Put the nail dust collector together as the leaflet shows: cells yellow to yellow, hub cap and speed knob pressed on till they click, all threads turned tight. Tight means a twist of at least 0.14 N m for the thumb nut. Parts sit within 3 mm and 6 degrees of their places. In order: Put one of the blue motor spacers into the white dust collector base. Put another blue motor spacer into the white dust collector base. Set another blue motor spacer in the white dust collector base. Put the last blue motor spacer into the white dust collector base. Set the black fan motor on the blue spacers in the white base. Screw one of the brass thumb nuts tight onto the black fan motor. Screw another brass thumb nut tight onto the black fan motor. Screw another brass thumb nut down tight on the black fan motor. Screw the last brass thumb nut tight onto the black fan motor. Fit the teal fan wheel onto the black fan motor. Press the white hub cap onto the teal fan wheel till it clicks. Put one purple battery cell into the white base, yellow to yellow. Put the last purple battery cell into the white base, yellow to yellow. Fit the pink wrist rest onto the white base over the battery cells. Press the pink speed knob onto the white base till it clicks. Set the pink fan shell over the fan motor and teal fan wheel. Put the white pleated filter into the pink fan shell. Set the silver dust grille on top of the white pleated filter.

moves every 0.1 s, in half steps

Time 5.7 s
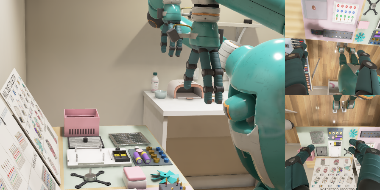C512 R524531573500600500527500404088t500444646i512549647m488549647e516505641 L536542461500600500474500597126t500575645i512426647m488426647e591513421

Rt500508500i500489500m500489500e508490505 L537500483
Rt500509500i500488500m500488500 L521498490
Rt500509500i500488500m500488500 L510500495
Rt500509500i500488500m500488500
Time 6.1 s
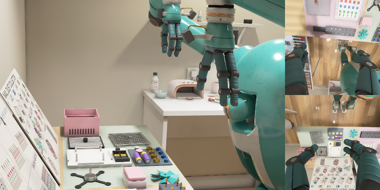C512 R524531573501600500528500404064t500454646i512535647m488535647e518504641 L541542459500600501474500597126t500575645i512426647m488426647e597513420

Rt500509500i500488500m500488500
Rt500511500i500487500m500487500
Rt500512500i500493500m500493500
Rt500512500i500494500m500494500
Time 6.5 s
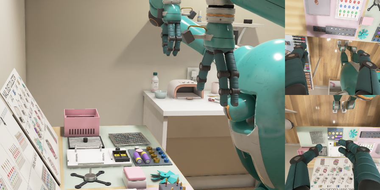C512 R524531573501600500528500404038t500466646i512522647m488522647e518504641 L541542459501600501474500597126t500575645i512426647m488426647e597513420

Rt500513500i500496500m500496500
R498506500500498500500t500503499i500496499m500496499
R492518501500496500500t500510497i500491497m500491497
R484534499500492500500t500503499i500498499m500498499
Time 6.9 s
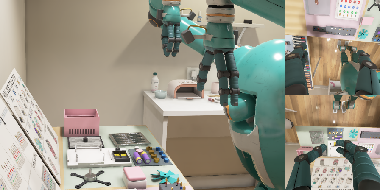C512 R523533573501600500529500404023t500477645i512516646m488516646e517505642 L541542459501600501474500597126t500575645i512426647m488426647e597513420

R476552500502488502500t500509498i500495499m500495499
R472570500502486502500t500500501i500504501m500504501
R472586502502482500500t500501500i500500501m500500501
R472598506502476500500t500498501i500504501m500504501
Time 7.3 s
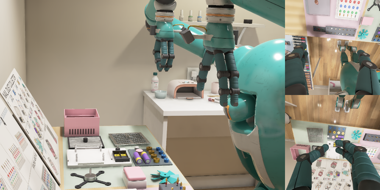C512 R519545573500600501538501407016t500482644i512515646m488515646e515513644 L541542459501600501474500597126t500575645i512426647m488426647e597513420

R475606510502474502500t500499501e489564519 Le498500500
R483610513502472500500e492570521
R491612515500468500500e498570524
R499610516500468500500e502568524
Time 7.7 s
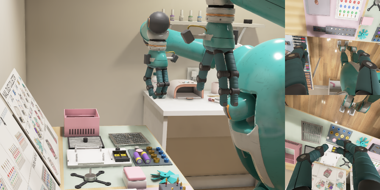C512 R514571576500600503558502419020t500481645i512518646m488518646e513527648 L541542459501600501474500597126t500575645i512426647m488426647e597513420

R507602516500468500500e504566524
R513592515498470500500e510558523
R517580515498472500500e512552523
R517564515498476500500e514542521
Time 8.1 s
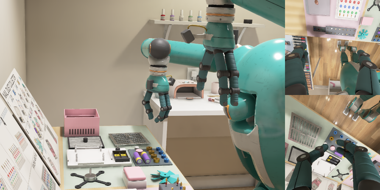C512 R516591579499600501575501434020t500481645i512518646m488518646e515540653 L541542459500600501474500597126t500575645i512426647m488426647e597513420

R517552511498480498500e511534517
R513534507498486498500e509522513
R510522505500492500500
hold
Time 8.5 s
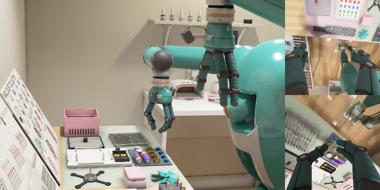C512 R519600581500600500582500442020t500481645i512518646m488518646e516546656 L541542459501600501474500597126t500575645i512426647m488426647e597514420

hold
hold
R500510500
R500522500
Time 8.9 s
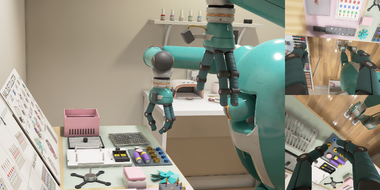C512 R519601581500600500582500443020t500481645i512518646m488518646e516546656 L541542459501600501474500597126t500575645i512426647m488426647e597514420

R498538500
R498550500
R500544500
R500528500
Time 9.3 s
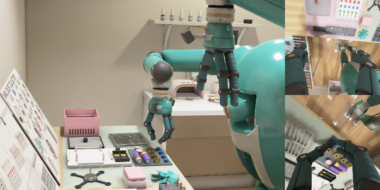C512 R519610581500600500582500443020t500481645i512518646m488518646e517551656 L541542459501600501474500597126t500575645i512426647m488426647e597514420

R500514500
hold
hold
hold
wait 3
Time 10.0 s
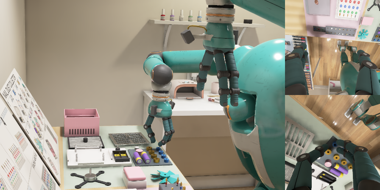C512 R519612581500600500582500443020t500481645i512518646m488518646e517552656 L541542459501600501474500597126t500575645i512426647m488426647e597514420

R500500498500506500500
R500502496500514500500
R500502494500520500500
R502504494500522500500
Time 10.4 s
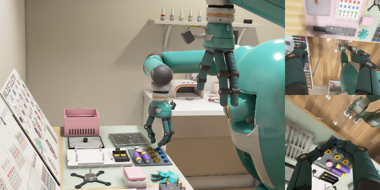C512 R519612580500600500576500435020t500481645i512518646m488518646e517553655 L541542459501600501474500597126t500575645i512426647m488426647e597514420

R502506494498518500500
R500510496
R500510500500502500500
R502512500
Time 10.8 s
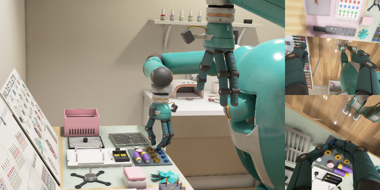C512 R519614579500600500571500429020t500481645i512518646m488518646e517555655 L541542459501600501474500597126t500575645i512426647m488426647e597514420

R500512500
R500512500
R500510500
R500510500
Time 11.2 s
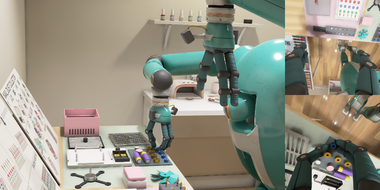C512 R520616579500600500571500430020t500481645i512518646m488517646e517556654 L541542459501600501474500597126t500575645i512426647m488426647e597514420

R500510500
R500500500
Rm500502501
hold
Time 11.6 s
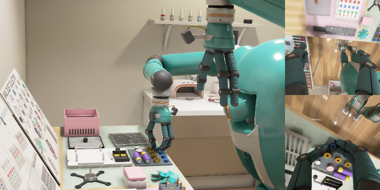C512 R520616579500600500571500430020t500481645i512518646m488517646e517556654 L541542459501600501474500597126t500575645i512426647m488426647e597514420

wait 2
Rm500502501
Rt500505500i500496500m500496500
R498502500
R498504500t500505500i500496500m500495500
